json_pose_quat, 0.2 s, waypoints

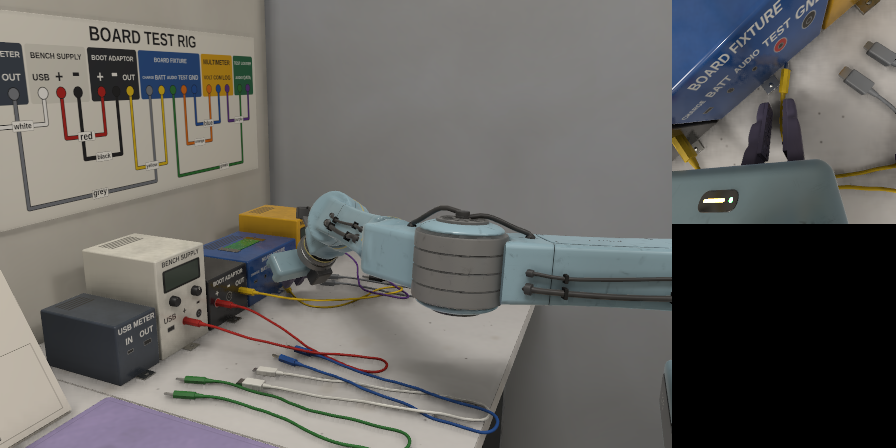R 785 -91 35, 62 -35 -71, -49 -87 0, 14. Base. Camera 279 797 393, 42 -88 -24, -90 -43 0
{"arm": {"position": [0.785, -0.091, 0.035], "rotation": [0.097, 0.894, -0.231, 0.371], "gripper": 0.014}, "base": [0.000, 0.000, 0.000]}

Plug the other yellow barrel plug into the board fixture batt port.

{"arm": {"position": [0.789, -0.094, 0.019], "rotation": [0.091, 0.898, -0.215, 0.372]}}
